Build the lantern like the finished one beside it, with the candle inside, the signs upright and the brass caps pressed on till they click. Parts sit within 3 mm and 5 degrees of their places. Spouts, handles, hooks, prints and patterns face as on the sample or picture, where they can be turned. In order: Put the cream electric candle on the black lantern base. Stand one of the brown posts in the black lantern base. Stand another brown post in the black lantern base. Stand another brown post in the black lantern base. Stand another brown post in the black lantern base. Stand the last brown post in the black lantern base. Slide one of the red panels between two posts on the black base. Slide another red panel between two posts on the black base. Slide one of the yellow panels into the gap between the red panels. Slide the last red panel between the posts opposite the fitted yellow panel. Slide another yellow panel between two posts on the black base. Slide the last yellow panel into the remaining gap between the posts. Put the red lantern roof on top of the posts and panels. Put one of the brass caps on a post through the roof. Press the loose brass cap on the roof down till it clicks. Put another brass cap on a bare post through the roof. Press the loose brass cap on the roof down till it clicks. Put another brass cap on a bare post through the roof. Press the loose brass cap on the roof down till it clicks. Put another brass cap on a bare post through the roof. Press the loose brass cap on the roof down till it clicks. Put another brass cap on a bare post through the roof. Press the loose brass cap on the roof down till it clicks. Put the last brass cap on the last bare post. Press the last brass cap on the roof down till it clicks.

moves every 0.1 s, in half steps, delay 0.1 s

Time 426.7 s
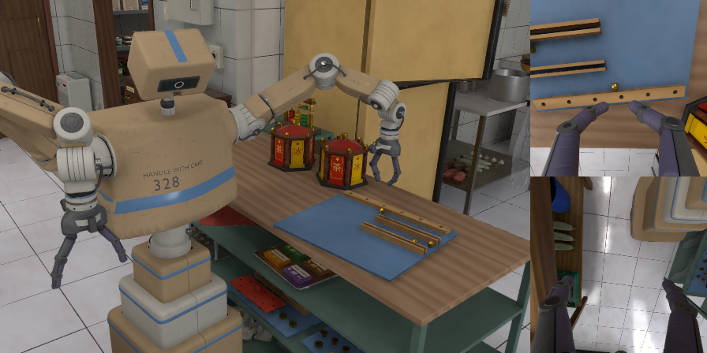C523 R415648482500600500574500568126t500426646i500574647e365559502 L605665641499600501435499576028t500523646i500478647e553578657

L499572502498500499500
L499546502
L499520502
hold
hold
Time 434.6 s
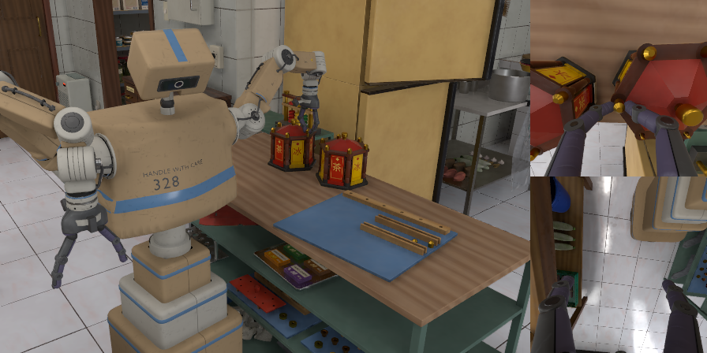C523 R415648482500600500574500568126t500426646i500574647e365559502 L551654746500600500434500575011t500515646i500487646e518577697

L497500501
hold
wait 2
Lt500496499i500506498
Lt500501500i500501500
Lt500502500i500498500
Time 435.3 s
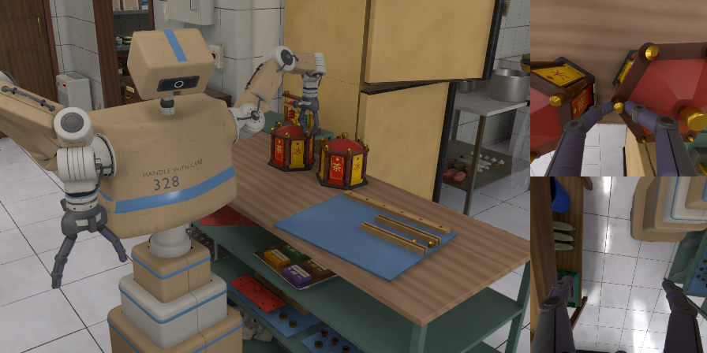C523 R415648482500600500574500568126t500426646i500574647e365559502 L551655746500600500434500575012t500516646i500487646e518577698

Lt500504500i500496500
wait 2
Lt500502500
Lt500502500i500499500
Lt500502500
Lt500502500
L496492499t500502500
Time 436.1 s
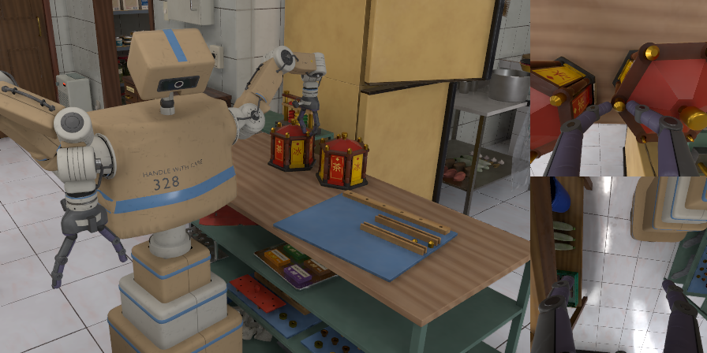C523 R415648482500600500574500568126t500426646i500574647e365559502 L551655746500600500434500575020t500519646i500483647e518577698

L496484499
L497478501t500500501i500499500
L497474501t500499500
L497480501i500498500
Lt500499500
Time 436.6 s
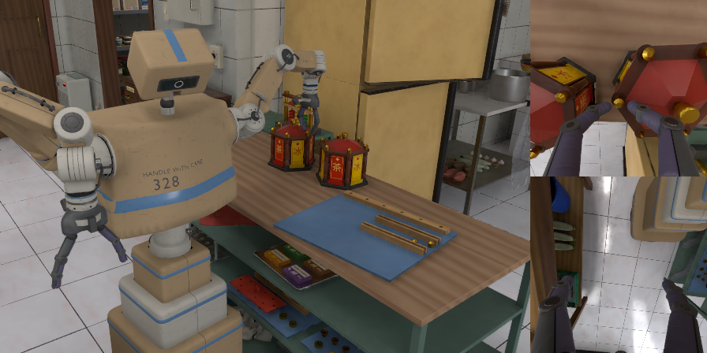C523 R415648482500600500574500568126t500426646i500574647e365559502 L551651746500600500434500575022t500521646i500482647e518576696

L497496501i500499500
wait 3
L497498501t500495500i500505500
hold
L497500501t500495500i500505500
Lt500495500i500505500
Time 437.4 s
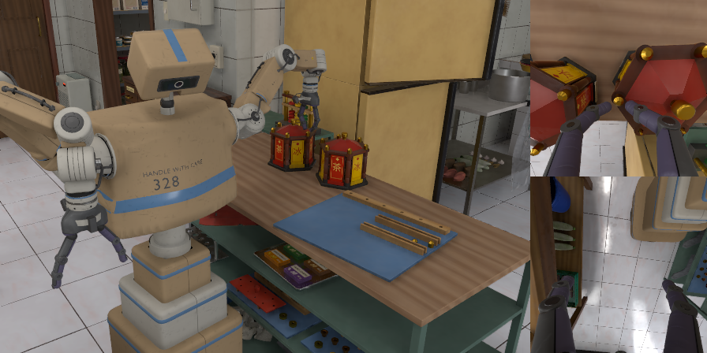C523 R415648482500600500574500568126t500426646i500574647e365559502 L551650746500600500434500575016t500516646i500483647e519576696

Lt500495500i500505500
L497496501t500495500i500505500
Lt500495500i500505500
Lt500495500i500505500
Lt500495500i500505500
